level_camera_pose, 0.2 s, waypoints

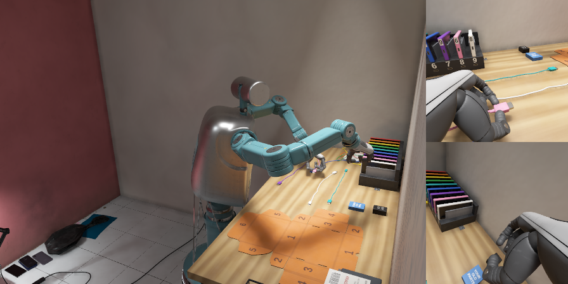R 561 584 1292, 0 93 38, 100 0 -2, 11, tips 17 28 106, 18 66 108, 6 43 74. L 488 775 1624, -26 79 -56, -91 1 42, 4, tips 18 -32 106, 18 -60 108, 7 -44 65. Base. Camera 804, -2 34 94, 100 5 0
R640646573500593538600500498011t500500500i500500500m500500500 L622694656474579444409501542004t500500500i500500500m500500500 B500500500

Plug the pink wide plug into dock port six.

L629690658483579441404500528003t499500500i500503499m500500502
